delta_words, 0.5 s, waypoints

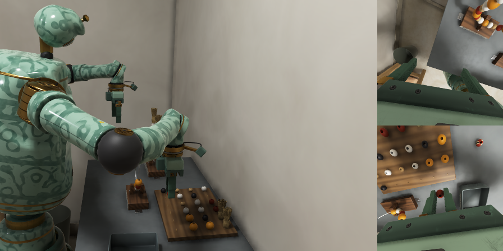R -28 452 933, 1 100 1, 23 1 -97, 19. L -305 369 1493, 0 100 -1, 36 -1 -93, 110. Base. Camera 583, 1 25 97, 100 -6 0

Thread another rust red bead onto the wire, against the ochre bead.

R left 59 up 88 away 68 tipaway 0 close 19 L right 0 B500500500
